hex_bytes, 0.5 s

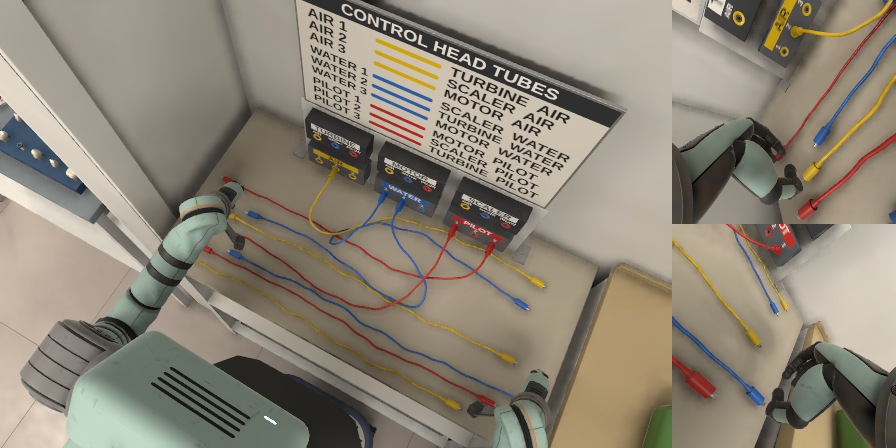R 356 1079 97, 21 97 -13, 55 0 84, 8, tips 15 25 91, 15 54 91, 5 37 62. L -240 1080 494, -23 97 10, -40 0 -92, 8, tips 15 -25 91, 15 -54 92, 6 -36 62. Base. Camera 1130, -1 92 39, 100 1 0

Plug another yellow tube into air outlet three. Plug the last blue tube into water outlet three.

8E87B19AF80C7FF81BE848008008008008008008008008008DC83D9B07D0817741E63800800800800800800800800800800800800
